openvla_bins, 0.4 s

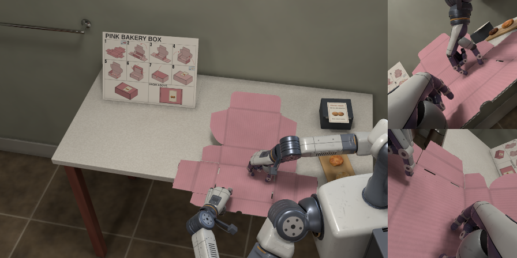R 246 178 1930, 7 70 71, -86 -32 39, 29, tips 15 16 124, 15 75 125, 6 44 74, -10 40 66, -21 39 59. L 120 263 1849, 26 25 93, -33 93 -15, 37, tips 15 -10 124, 15 -80 125, 6 -44 75, -10 -40 66, -22 -39 59. Camera 1540, -5 -69 -72

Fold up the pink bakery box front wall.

128 128 128 128 128 128 82 128 128 128 128 129 128 128 128 128 128 128 128 128 128 128 133 93 120 97 127 150 62 128 126 128 128 128 128 128 128 128 128 128 128 128 128 128
